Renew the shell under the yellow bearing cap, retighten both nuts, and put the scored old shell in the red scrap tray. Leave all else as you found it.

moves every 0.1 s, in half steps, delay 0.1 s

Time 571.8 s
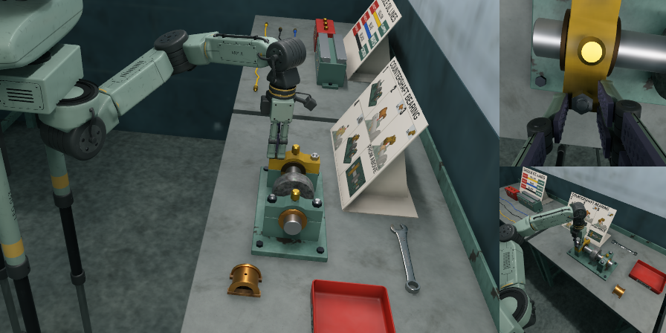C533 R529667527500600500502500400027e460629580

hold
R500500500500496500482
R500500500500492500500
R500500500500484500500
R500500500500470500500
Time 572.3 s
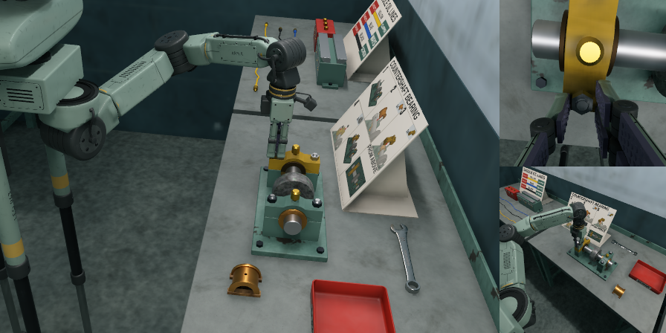C533 R529667527500600500507500400019e460629580

R500500500500436500500e492482499
R500500500500404500500e489470496
R500500500500386500500e486466496
R500500500500380500500e485464494
R500500500500382500500
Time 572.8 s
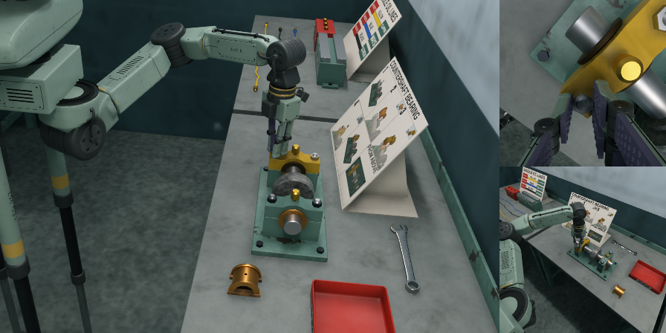C533 R529667527500600500578500437018e457622579

R500500500500384500500
R500500500500382500500e496490498
R500500500500380500500
R500500500500380500500e500500500
R500500500500382500500e500500500
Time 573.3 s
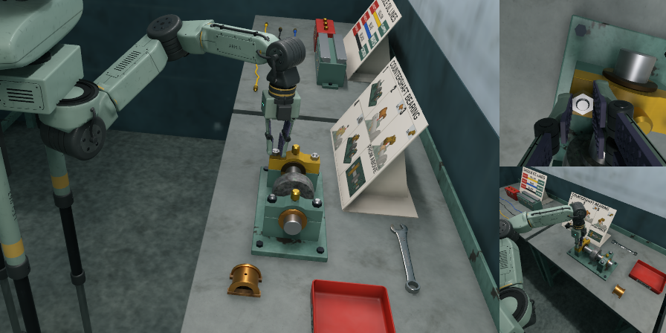C533 R529667527500600500593500536018e456619579

R500500500501380502500e503504500
R498500501501380502500
R498500501500380500500e501504502
R498500501500378500500
R497500500500382500500e504508502
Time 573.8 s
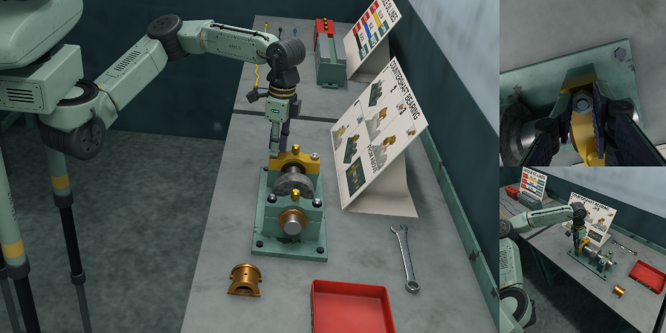C533 R529667527501600500512500599018e456619579

R499500498500382500500
R499500498498382501500e503504500
R499500498498382501500
R499500498498382501500e503506500
R499500498500382500500
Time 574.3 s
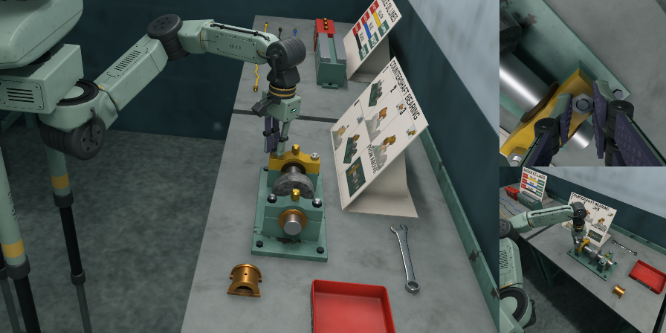C533 R529667528500600500419500559018e456619579

R499500498500382500500e500502500
R499500498500382500500e501504502
R499500498498380501500
R499500498500388500500
R499500498500428500500
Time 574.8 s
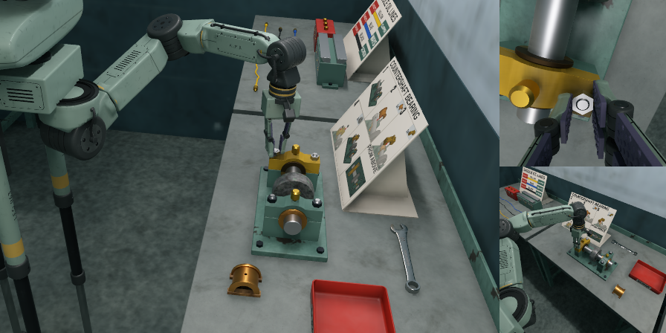C533 R529667528500600500408500460018e455617578

hold
hold
hold
R500500497500506500515
R500500497500520500509e500502500
R500500500500558500500
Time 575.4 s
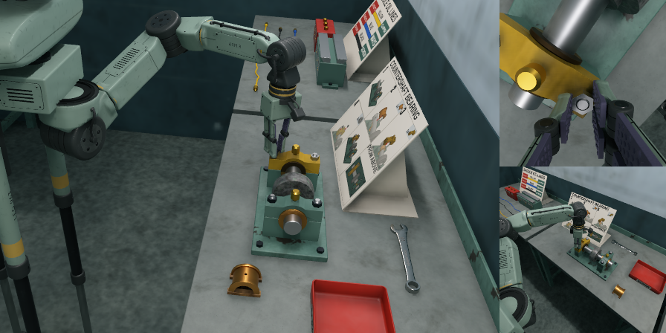C533 R529667527500600500413500451021e455616578

R501498502500596500500e506528511
R501500502498616501500
R500500500500622500500e515536509
R500500500500620500500
R502500499500622500500e514532504
